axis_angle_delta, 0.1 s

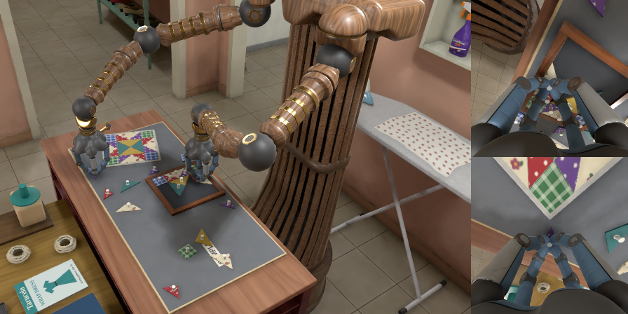R 803 -224 915, 0 0 -100, 21 98 0, 9, tips 0 -14 179, 15 0 179, 0 14 179, -14 0 179. L 446 5 921, 0 1 -100, 21 98 1, 8, tips 0 14 180, 14 0 179, 0 -14 180, -14 1 180. Base. Camera 1103 1229 2078, -44 -66 -61, -86 51 6

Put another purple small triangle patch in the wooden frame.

right position: 0.0 0.0 0.0; gripper: 0.0; thumb: 0.0 0.4 -0.1; index: -0.3 0.0 -0.1; middle: 0.0 -0.6 -0.1; ring: 0.2 0.0 -0.2
left position: 0.0 0.0 0.0; gripper: 1.2; thumb: 0.0 0.2 -0.1; index: 0.3 0.0 -0.1; middle: 0.0 -0.2 -0.1; ring: -0.2 0.0 -0.1
base: 0.0 0.0 0.0
